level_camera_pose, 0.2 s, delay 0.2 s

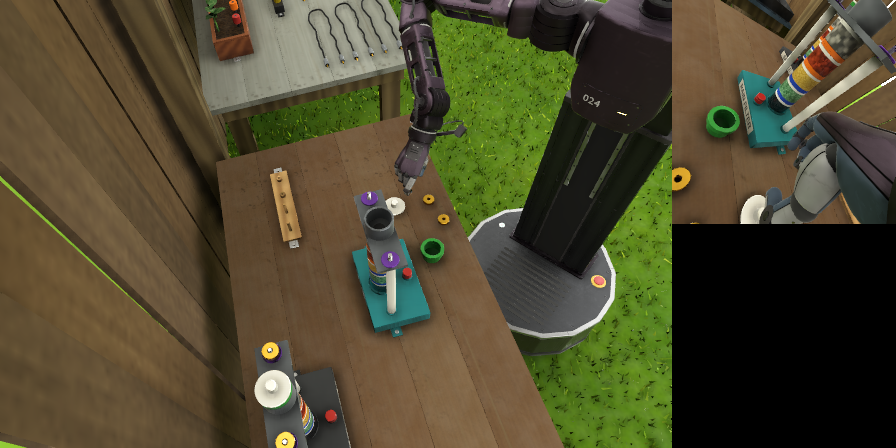R 93 952 725, 0 100 0, -52 0 -85, 29, tips 13 10 91, 13 68 91, 5 36 62, -9 34 55, -18 33 50. Base. Camera 1099, -9 83 55, 99 10 0
R523738431500600500448500415029t500500500i500500500m500500500r500500500l500500500 B500500500

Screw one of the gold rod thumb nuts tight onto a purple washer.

R523738431500600500448500415030r500500499 B526582369
